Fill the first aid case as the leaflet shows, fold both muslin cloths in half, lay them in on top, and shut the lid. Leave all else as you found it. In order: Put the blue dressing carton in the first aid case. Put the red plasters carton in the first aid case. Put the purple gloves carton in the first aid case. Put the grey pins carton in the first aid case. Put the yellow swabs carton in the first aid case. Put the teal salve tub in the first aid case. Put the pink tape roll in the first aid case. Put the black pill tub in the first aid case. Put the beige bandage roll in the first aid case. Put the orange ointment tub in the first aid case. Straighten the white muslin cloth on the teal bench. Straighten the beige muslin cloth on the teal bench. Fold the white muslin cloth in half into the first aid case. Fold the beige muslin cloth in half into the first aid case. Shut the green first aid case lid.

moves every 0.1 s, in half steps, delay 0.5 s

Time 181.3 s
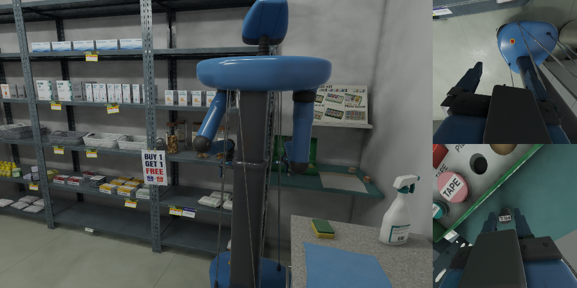C513 R632643647514598514570500428041e615599560 L523646624500600500584500445094e484572556

R500500500500500500497
hold
R500500500500500500497
hold
R500500500500500500497
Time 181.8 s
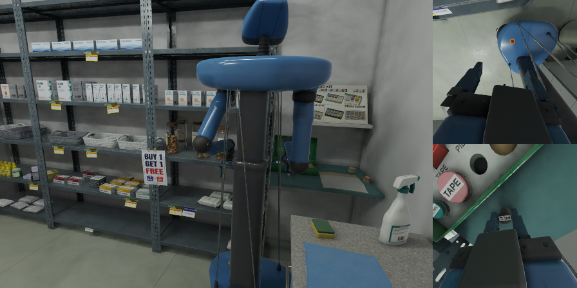C513 R632643647514598514570500428032e615599561 L523646624500600500584500445094e484572556

hold
hold
R500500500500500500497
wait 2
R500488500500498500500
R500474500502496499500
R501460502503494497500
R503448503503492497500
R509444511505486495500
R513446520506480493500
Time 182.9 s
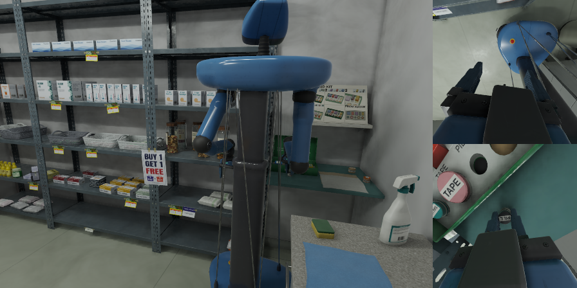C513 R632642647515598514570500428027e615599561 L523646624500600500584500445094e484572556

R519454530506476493500
R521464537505474495500
R525478546502472499500
R529492553500470500500
R530500556500472500500
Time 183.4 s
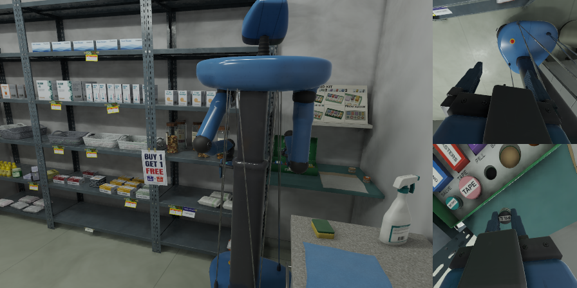C513 R633631648516597519575501434027e615599562 L523646624500600500584500445094e484572556

R530506552498474499500
R524518540496478501500
R516528527495484503500
R510528517495492503500
R504526507496496501500
